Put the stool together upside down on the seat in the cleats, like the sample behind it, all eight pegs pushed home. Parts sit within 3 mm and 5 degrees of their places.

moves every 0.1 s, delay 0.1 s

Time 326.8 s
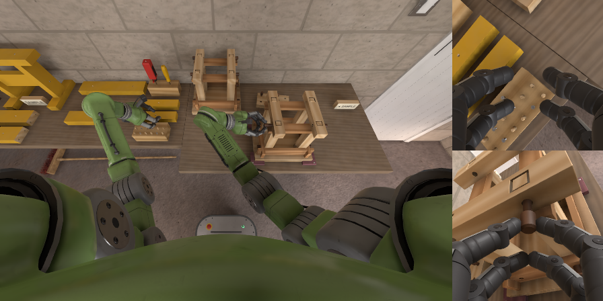C564 R539648353587544522497550413010t518488646i518514647m482507643r482494644e528627276 L416655369525583550563525427026t519521647i518479647m482479647r482521647e437615271 E500563

R506499499
R506499499
R507499499
R507500499
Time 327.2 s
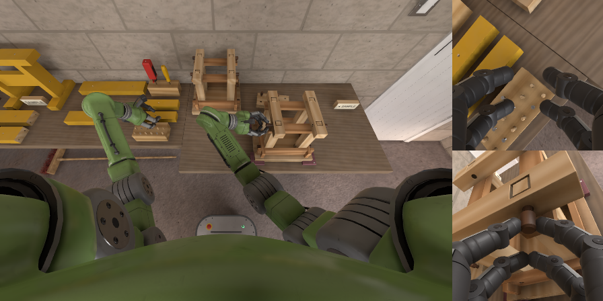C564 R541647353587544522497550413010t518488646i518514647m482507643r482494644e530627275 L416655369525583550563525427026t519521647i518479647m482479647r482521647e437614271 E500563

R507499499
R506499499
R504499499
hold
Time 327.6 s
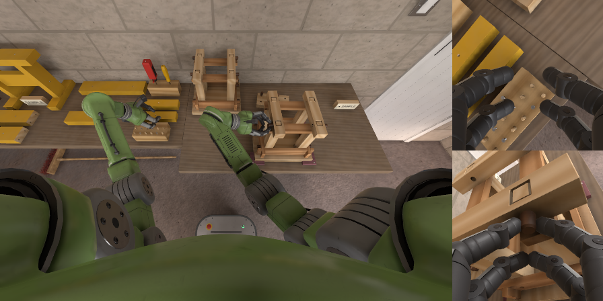C564 R543647353587544522497550413010t518488646i518514647m482507643r482494644e530628274 L416655369525583550563525427026t519521647i518479647m482479647r482521647e437615271 E500563

R502500499
hold
Rt500508497i500489496m500496499r500504499
Rt500503499i500495499m500498500r500502500
Rt500499500i500501500m500501500r500499500
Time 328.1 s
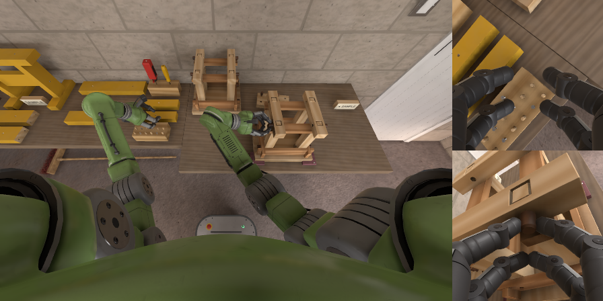C564 R543647353587544522497550413011t518488646i518514647m482507644r482494644e531628274 L416655369525583550563525427026t519521647i518479647m482479647r482521647e437615271 E500563

Rt500499500i500501500
Rt500498500i500502500m500502500r500498500
Rt500498500i500502500m500502500r500498500
Rt500496500i500505500m500505500r500495500
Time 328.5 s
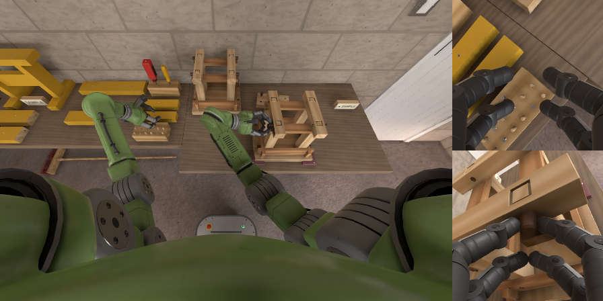C564 R543647353587544522497550413015t518486647i518516647m482508644r482492644e531628274 L416655369525583550563525427026t519521647i518479647m482479647r482521647e437615271 E500563

Rt500492499i500510499m500511501r500488501
Rt500493500i500511500m500511502r500488502
Ri500511500m500509502r500490502
R501500498i500510501
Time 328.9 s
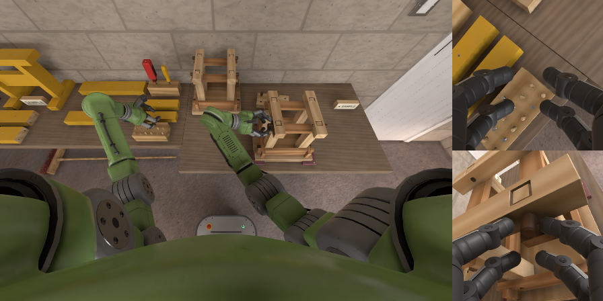C564 R543647353587544522497550413026t518478646i518520645m482518645r482481645e531628275 L416655369525583550563525427026t519521647i518479647m482479647r482521647e437615271 E500563

R500496496t500499500i500510501m500503501
R498491494i500509502
R491487492i500503501
R483486492t500501500m500499500r500500501
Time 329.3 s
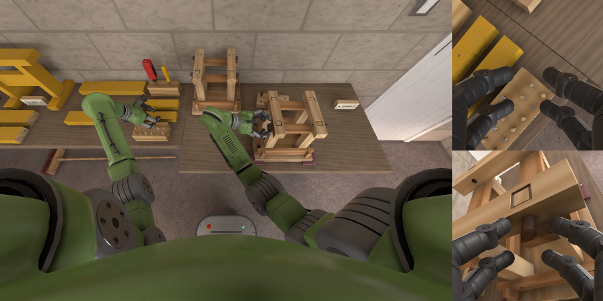C564 R542645351587544522497550413036t518477646i518530646m482522646r482478646e530627274 L416655369525583550563525427026t519521647i518479647m482479647r482521647e437615271 E500563

R478487493i500495500m500499500
R478489494i500495500r500501500
R486493496i500495500
R495497498i500499500r500502500
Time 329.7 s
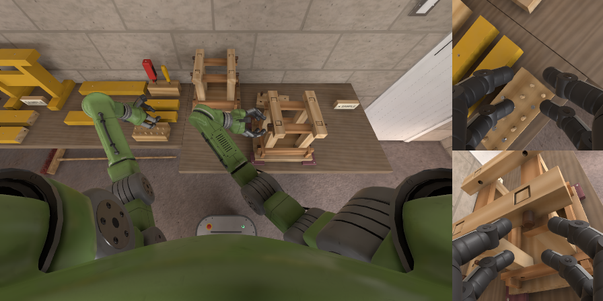C563 R533640349587544522497550413031t518478646i518525647m482521646r482478647e526624275 L416655369525583550563525427026t519521647i518479647m482479647r482521647e437615271 E500563

Ri500497500r500501500
Rr500499500
Rr500499500
B505500500
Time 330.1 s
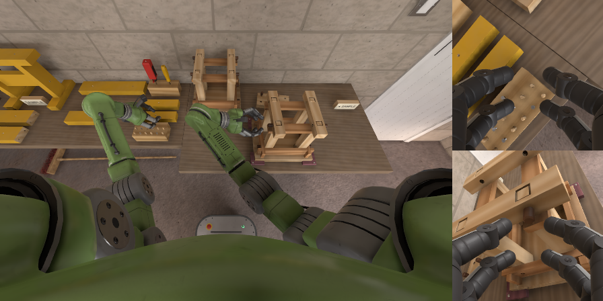C564 R533640349587544522497550413028t518478646i518522647m482521646r482479647e526624275 L416655369525583550563525427026t519521647i518479647m482479647r482521647e437614271 E500563

B516500500
B529500500
B539500500
B545499500
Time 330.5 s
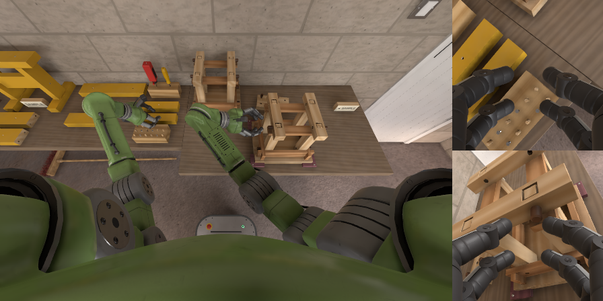C563 R533639350587543522497550414028t518478646i518522647m482521646r482478647e526624281 L416654371525583550563525427026t519521647i518479647m482479647r482521647e437615277 E500563

B546499500
B541499500
B532500500
B520500500
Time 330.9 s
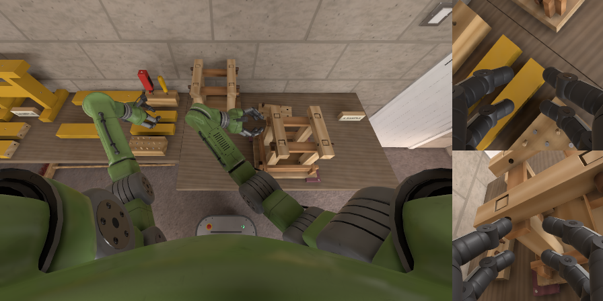C564 R533640348587544522497549413028t518478646i518522647m482521646r482478647e526623274 L416656368525583549563524426026t519521647i518479647m482479647r482521647e437614270 E500563

hold
hold
hold
hold
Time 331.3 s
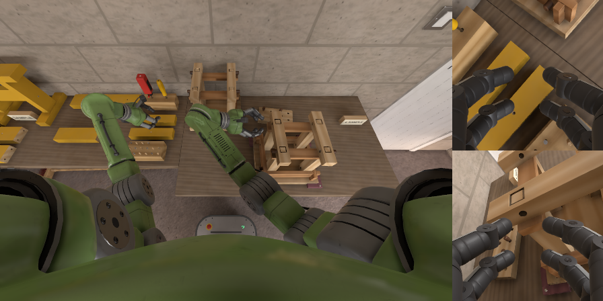C564 R533639348587544522497550413028t518478646i518522647m482521646r482478647e526624274 L416655369525583550563525427026t519521647i518479647m482479647r482521647e437615270 E500563

hold
hold
hold
hold
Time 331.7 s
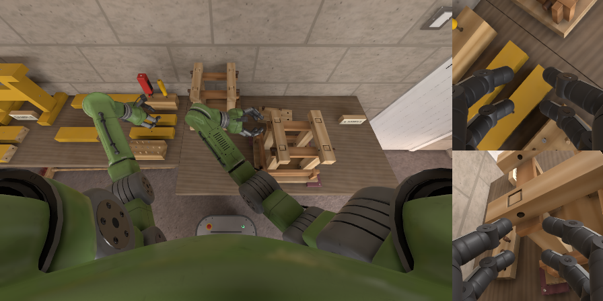C564 R533640349587544522497550413028t518478646i518522647m482521646r482478647e526623275 L416655369525583549563525426026t519521647i518479647m482479647r482521647e437614271 E500563

hold
hold
R503498505501501503500
R506498514502502507500e501491510
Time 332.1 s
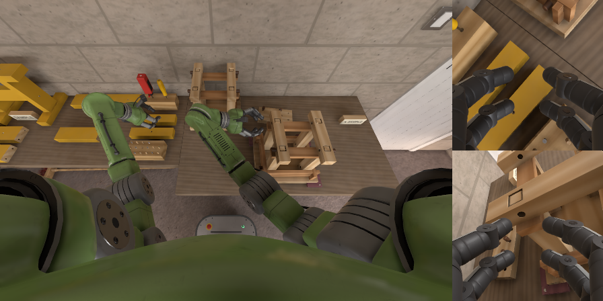C563 R533640349587544522497550413028t518478646i518522647m482521646r482478647e526623276 L416655369525583550563525427026t519521647i518479647m482479647r482521647e437615272 E500563

R509497521503502510500
R511496524503503512500
R513495529504504515500
R515493536506504519500
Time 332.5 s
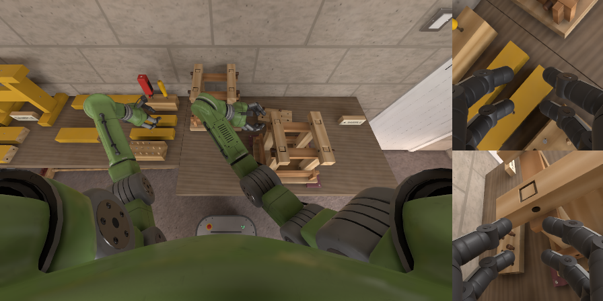C564 R536640358581556520485552416028t518478646i518522647m482521646r482478647e527620283 L416656369525583550563525427026t519521647i518479647m482479647r482521647e437615271 E500563

R519494544507505523500
R522495549508506526500
R524500549509507528500
R524506545509507529500
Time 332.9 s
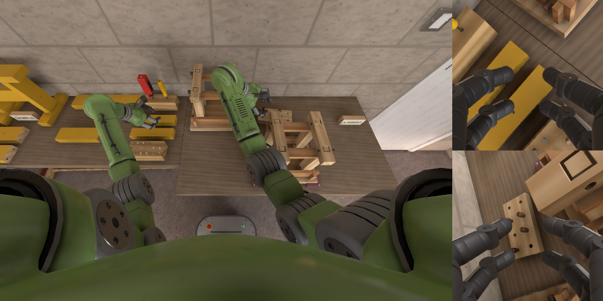C564 R543639378560578520460551423028t518478646i518522647m482521646r482478647e533612297 L416656369525583550563525427026t519521647i518479647m482479647r482521647e437615271 E500563

R524513539509506529500
R524519533509506529500
R524528526509507529500
R524535522509507529500
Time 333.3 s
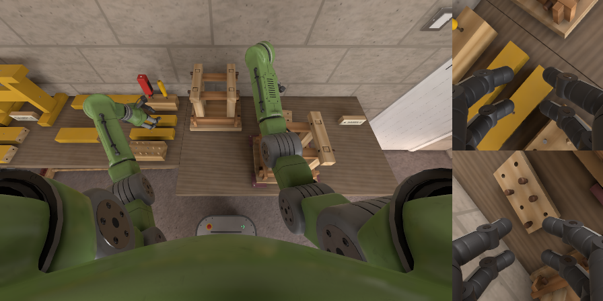C564 R552646394527593526435537434028t518478646i518522647m482521646r482478647e545609304 L416656369525583550563525427026t519521647i518479647m482479647r482521647e437615270 E500563

R524544516509507529500
R524548513509507528500
R522549509508506526500
R518545508508505523500
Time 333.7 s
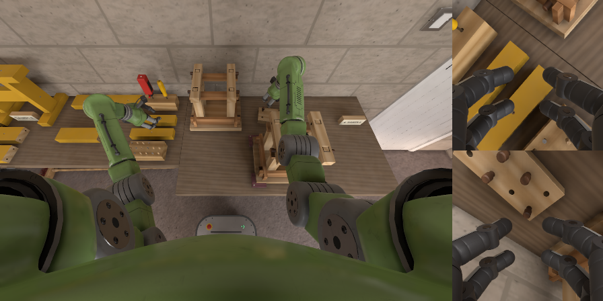C564 R561664402492593535418514445028t518478646i518522647m482521646r482478647e558615303 L415656369525583550563525427026t519521647i518479647m482479647r482521647e436615271 E500563

R513540504506504517500
R508532502504503510500e511509501
R503519500
R499507498
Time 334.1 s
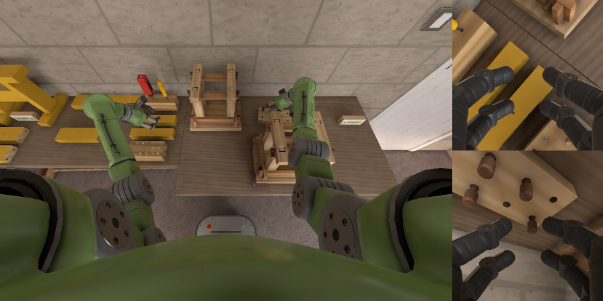C564 R565678404475587542413500450028t518478646i518522647m482521646r482478647e563617302 L415655369525583550563525427026t519521647i518479647m482479647r482521647e436615271 E500563

hold
R499500498500500501500
R500499499
hold
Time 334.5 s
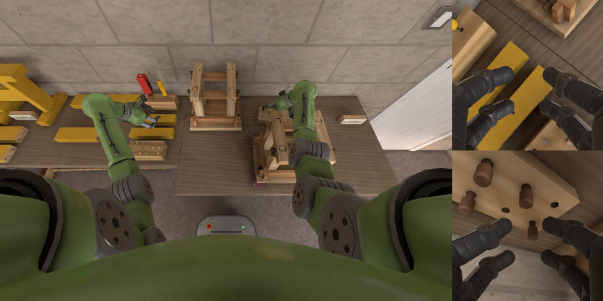C564 R565679404474587543413499450028t518478646i518522647m482521646r482478647e564617302 L416655369525583550563525427026t519521647i518479647m482479647r482521647e436615271 E500563

hold
hold
R499499499
R498499499
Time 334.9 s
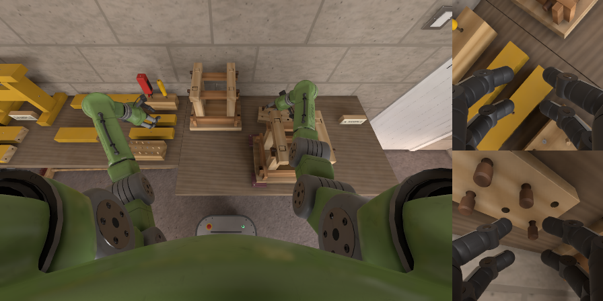C564 R565679404474587543413499450028t518478646i518522647m482521646r482478647e564617302 L415655369525583550563525427026t519521647i518479647m482479647r482521647e436614271 E500563

hold
hold
hold
R500509499500500499500
R500518499
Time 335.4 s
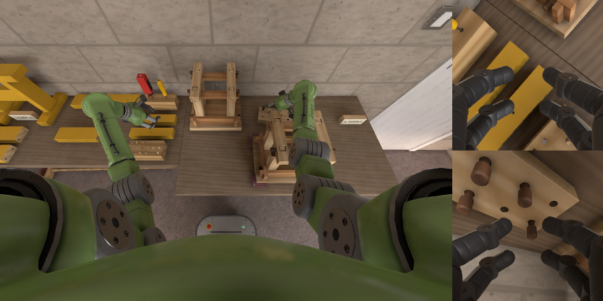C564 R565679405474587543413499450028t518478646i518522647m482521646r482478647e564617303 L415655369525583550563525427026t519521647i518479647m482479647r482521647e436615271 E500563

R499521498
R500516499501500499500
R500510498
hold
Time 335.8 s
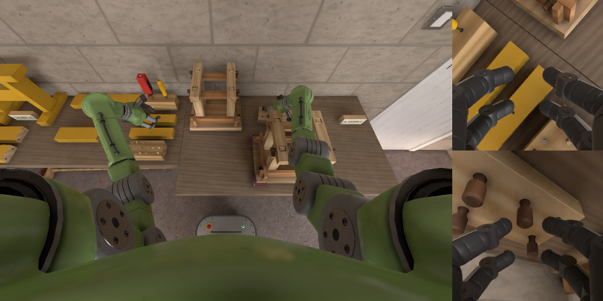C564 R565688404476587543414500450028t518478646i518522647m482521646r482478647e563618303 L415655369525583550563525427026t519521647i518479647m482479647r482521647e436614271 E500563

hold
Rt500502500i500497500m500498500r500503500
Rt500508500i500492500m500492500r500505500
Rt500510500i500490500m500495500r500505500
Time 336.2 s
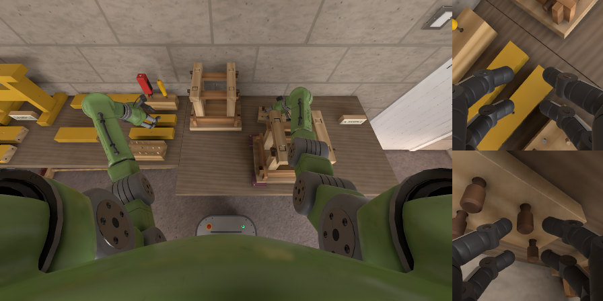C564 R565688404476587543413501450025t518479646i518521647m482520646r482480647e563618303 L415655369525583550563525427026t519521647i518479647m482479647r482521647e436615271 E500563

Rt500505500i500495500m500495500r500505500
Rt500504500i500496500m500495500r500505500
Rt500501500i500498499m500499500r500501500
Rt500506497i500490496m500493497r500507497
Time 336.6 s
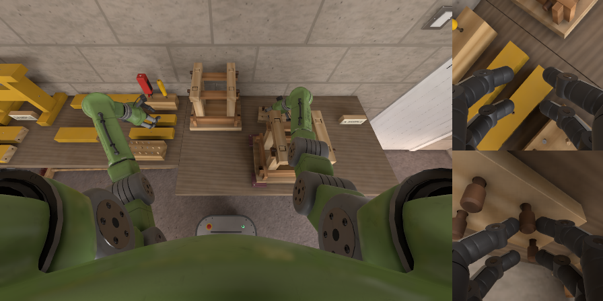C564 R565688404476587543413501450013t518486647i518515647m482513647r482486647e563618303 L415655369525583550563525427026t519521647i518479647m482479647r482521647e436615271 E500563

Rt500511495i500483493m500487494r500513494
R500498499t500514494i500480492m500484493r500516493
R500492499i500480491r500512494
R500486499t500514494i500480491m500490495r500510495
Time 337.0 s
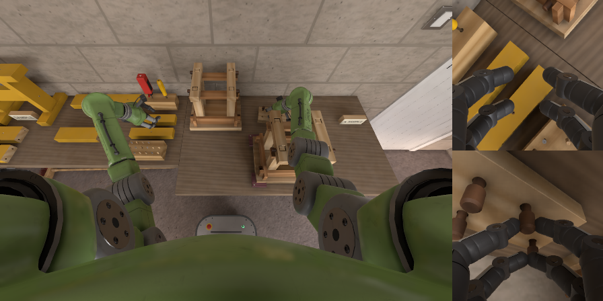C564 R565687404476587543413501450010t518487646i518513646m482505643r482494643e563618303 L415655369525583550563525427026t519521647i518479647m482479647r482521647e436614271 E500563

R500482499
R500480498m500491496r500509496
R500474499
R500473499
